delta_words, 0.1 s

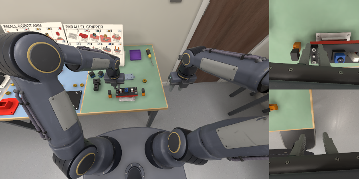R 221 498 313, 0 100 0, 100 0 8, 40. L -115 591 383, 0 100 0, 100 0 -4, 16. Base. Head -4 58. Camera 670, 0 85 53, 100 0 0

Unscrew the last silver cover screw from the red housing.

R right 0 L right 2 down 1 near 1 cw 30
